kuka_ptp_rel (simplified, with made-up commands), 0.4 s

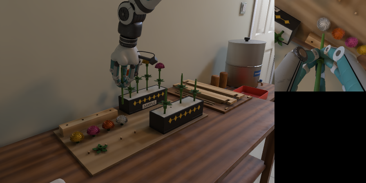R joints 11 39 86 -4 40 -57, 718 -145 199, 25 -10 -96, 65 75 9, 8, tips 0 -11 147, 11 -3 147, 7 10 147, -8 11 147, -11 -4 146. Torso joints 702. Base. Camera 278 477 441, 49 -80 -34, -86 -51 -2

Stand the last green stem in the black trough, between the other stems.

PTP_REL {A1 7.32, A2 -6.64, A3 10.68, A4 -0.53, A5 -2.62, A6 0.93}
GRIP(0.0)
SET_index({index_x -1.0, index_y -0.1, index_z -0.1})
SET_ring({ring_x 0.9, ring_y -0.2, ring_z -0.1})
SET_little({little_x 1.0, little_y 0.4, little_z -0.1})
